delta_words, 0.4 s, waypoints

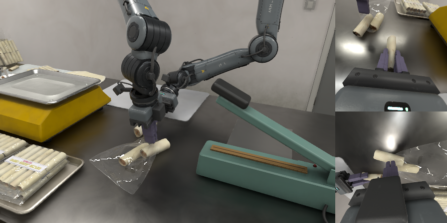R -43 371 605, 8 98 19, -40 21 -89, 2. L -59 407 770, -47 45 -75, -85 0 53, 20. Base. Camera 433, 0 43 90, 100 -1 0

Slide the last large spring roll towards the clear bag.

R right 0 close 2 L tipaway 0 open 25 B500500500
